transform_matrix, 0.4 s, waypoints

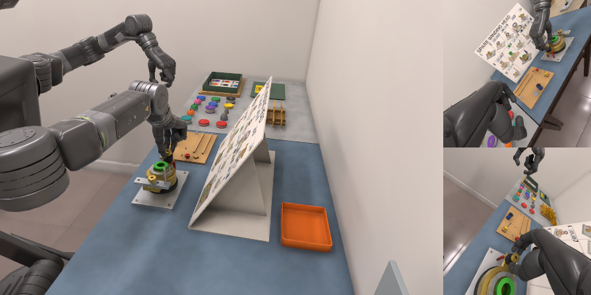R 485 38 94, 0 0 -100, 28 96 0, 21, tips 15 29 124, 24 65 126, 7 65 125, -10 40 66, -22 39 59. L 425 343 173, 1 0 -100, -81 58 0, 18, tips 16 -23 107, 17 -70 108, 6 -44 74, -10 -40 66, -22 -39 59. Base. Camera 619 -703 533, 2 87 -50, 100 -1 3
right matrix: -0.960 0.278 0.001 0.485 0.278 0.960 -0.003 0.038 -0.002 -0.003 -1.000 0.094; gripper: 0.021; thumb: 0.015 0.029 0.124; index: 0.024 0.065 0.126; middle: 0.007 0.065 0.125; ring: -0.010 0.040 0.066; little: -0.022 0.039 0.059
left matrix: -0.584 -0.812 0.006 0.425 -0.812 0.584 0.004 0.343 -0.006 -0.002 -1.000 0.173; gripper: 0.018; thumb: 0.016 -0.023 0.107; index: 0.017 -0.070 0.108; middle: 0.006 -0.044 0.074; ring: -0.010 -0.040 0.066; little: -0.022 -0.039 0.059
base: 0.000 0.000 0.000

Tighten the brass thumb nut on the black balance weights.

right matrix: -0.876 -0.482 0.001 0.486 -0.482 0.876 -0.008 0.038 0.003 -0.007 -1.000 0.094; thumb: 0.015 0.029 0.125; index: 0.024 0.066 0.126; middle: 0.007 0.064 0.125; ring: -0.010 0.041 0.066; little: -0.021 0.039 0.059
left matrix: -0.584 -0.812 0.005 0.425 -0.812 0.584 0.004 0.343 -0.006 -0.002 -1.000 0.173; gripper: 0.019; thumb: 0.016 -0.024 0.107; index: 0.016 -0.070 0.108; little: -0.021 -0.039 0.059
